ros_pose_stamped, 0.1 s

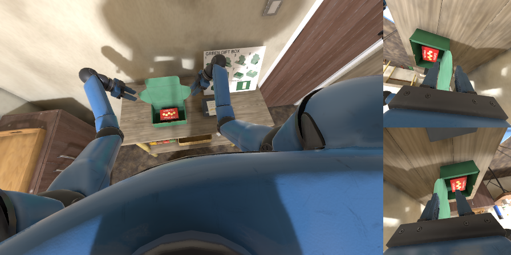R 583 -170 995, 7 55 -83, -99 14 1, 40. L 642 188 1000, -1 -56 -83, 100 -1 -1, 40. Base. Head -16 67. Camera 86 -16 1635, 37 -11 -92, -28 -96 0
right_pose: {position: {x: 0.5827, y: -0.1697, z: 0.9948}, orientation: {x: -0.628, y: 0.722, z: 0.194, w: 0.215}}
right_gripper: {position: 0.0403}
left_pose: {position: {x: 0.6420, y: 0.1884, z: 0.9999}, orientation: {x: 0.679, y: 0.674, z: -0.209, w: 0.204}}
left_gripper: {position: 0.0401}
base: {forward: 0.0000, left: 0.0000, turn_left: 0.000}
head: {pan: -0.279, tilt: 1.170}

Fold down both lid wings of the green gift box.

right_pose: {position: {x: 0.6010, y: -0.1831, z: 0.9995}, orientation: {x: -0.626, y: 0.723, z: 0.195, w: 0.217}}
left_pose: {position: {x: 0.6422, y: 0.1889, z: 1.0000}, orientation: {x: 0.678, y: 0.674, z: -0.209, w: 0.204}}
base: {forward: 0.0000, left: -0.0001, turn_left: 0.000}
